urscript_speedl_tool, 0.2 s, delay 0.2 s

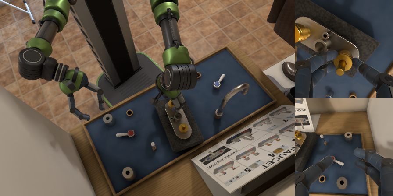R -261 704 296, 43 65 -63, -83 0 -56, 38, tips 0 -28 145, 12 27 146, -12 27 147. L -1 813 360, 10 99 -11, -67 15 72, 23, tips 0 21 144, 12 -19 146, -12 -19 146. Base. Camera 914, -10 90 43, 99 12 0

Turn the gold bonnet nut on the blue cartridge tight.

speedl(in_tool([0.000, 0.000, 0.000, 0.00, 0.00, 0.00]), a=5) # right
rq_move(178) # right
set_thumb([0.000, 0.000, 0.000]) # right
set_index([0.000, 0.000, 0.000]) # right
set_middle([0.000, 0.000, 0.000]) # right
speedl(in_tool([-0.007, 0.000, 0.002, -0.01, 0.30, 2.02]), a=5) # left
rq_move(238) # left
set_thumb([0.000, 0.000, 0.000]) # left
set_index([0.000, 0.000, 0.000]) # left
set_middle([0.000, 0.000, 0.000]) # left
set_base([0.000, 0.000, 0.00])
